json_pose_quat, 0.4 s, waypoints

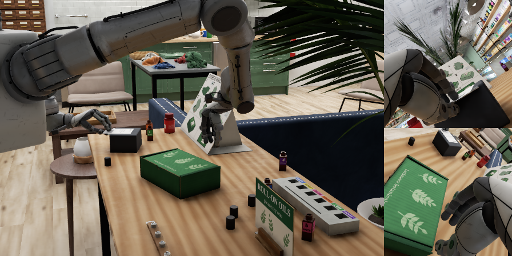R 617 -225 160, 0 0 -100, 32 95 0, 33, tips 15 26 134, 25 75 135, 6 75 135, -12 76 131. L 635 379 80, 54 -62 -57, -38 43 -82, 4, tips 17 -39 135, 25 -59 135, 7 -60 136, -11 -56 132. Base. Camera -408 -1157 571, 68 68 -26, 70 -71 -1
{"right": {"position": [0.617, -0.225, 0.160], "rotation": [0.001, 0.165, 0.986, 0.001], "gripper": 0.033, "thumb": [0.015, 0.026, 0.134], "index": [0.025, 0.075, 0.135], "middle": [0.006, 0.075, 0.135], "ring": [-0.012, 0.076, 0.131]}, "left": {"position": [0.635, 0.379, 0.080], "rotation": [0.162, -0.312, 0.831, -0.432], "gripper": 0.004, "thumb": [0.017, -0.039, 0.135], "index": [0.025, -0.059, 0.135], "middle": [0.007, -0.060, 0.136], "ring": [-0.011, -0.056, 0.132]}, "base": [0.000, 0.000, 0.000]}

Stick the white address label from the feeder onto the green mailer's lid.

{"right": {"rotation": [0.002, 0.167, 0.986, 0.004], "thumb": [0.015, 0.025, 0.134], "middle": [0.007, 0.075, 0.135]}, "left": {"position": [0.635, 0.377, 0.079], "rotation": [0.162, -0.313, 0.832, -0.429], "gripper": 0.000, "thumb": [0.018, -0.057, 0.128], "index": [0.023, -0.050, 0.132], "middle": [0.006, -0.053, 0.133], "ring": [-0.011, -0.052, 0.130]}, "base": [0.000, 0.000, 0.001]}
